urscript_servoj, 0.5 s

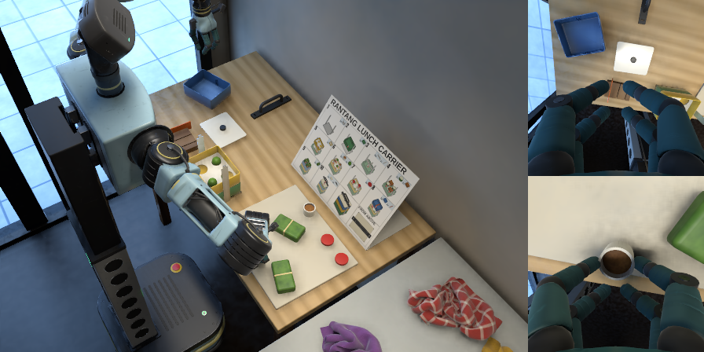R joints 68 82 -125 122 -122 40 -45, 251 -304 844, -2 16 -99, 10 -98 -16, 35, tips 19 -25 131, 19 27 131, -19 13 128, -19 -14 128. L joints 102 65 -96 104 -84 93 -41, 464 303 1146, 0 0 -100, 17 -99 0, 15, tips 19 15 131, 19 -15 131, -19 -15 131, -19 15 131. Torso joints 832. Base. Camera -182 -1055 2312, 34 53 -78, 84 -54 0
servoj([1.1890, 1.4322, -2.1742, 2.1249, -2.1370, 0.7046, -0.7790]) # right
rq_move(175) # right
set_thumb([0.019, -0.025, 0.131]) # right
set_index([0.019, 0.027, 0.131]) # right
set_middle([-0.019, 0.013, 0.128]) # right
set_ring([-0.019, -0.014, 0.128]) # right
servoj([1.7786, 1.1391, -1.6745, 1.8229, -1.4672, 1.6272, -0.7206]) # left
rq_move(222) # left
set_thumb([0.019, 0.015, 0.131]) # left
set_index([0.019, -0.015, 0.131]) # left
set_middle([-0.019, -0.015, 0.131]) # left
set_ring([-0.019, 0.015, 0.131]) # left
set_torso([0.832])
set_base([0.000, 0.000, 0.0000])

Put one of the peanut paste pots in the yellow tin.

servoj([1.2531, 1.3512, -2.0638, 2.3757, -2.1553, 0.9740, -0.6255]) # right
rq_move(206) # right
set_thumb([0.019, -0.023, 0.130]) # right
set_index([0.019, 0.022, 0.130]) # right
set_middle([-0.019, 0.021, 0.130]) # right
set_ring([-0.019, -0.022, 0.130]) # right
servoj([1.7778, 1.1367, -1.6749, 1.8191, -1.4672, 1.6268, -0.7222]) # left
rq_move(221) # left
set_thumb([0.019, 0.016, 0.131]) # left
set_middle([-0.019, -0.015, 0.132]) # left
set_base([0.000, 0.000, 0.0001])
